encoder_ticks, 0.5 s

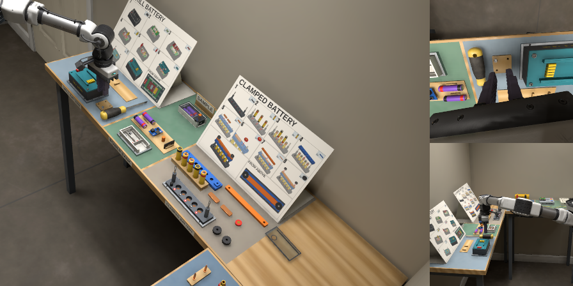R joints -30 110 100 83 -111 -83 -59, 808 -111 85, 0 0 -100, -16 99 0, 19. Torso joints 567. Base. Camera 144 -1223 1111, 56 46 -69, 74 -65 17
1705,3295,3190,2996,788,1106,1375,19,567,0,0,2048

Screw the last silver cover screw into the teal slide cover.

1711,3252,3190,3023,832,1122,1152,19,567,0,0,2048
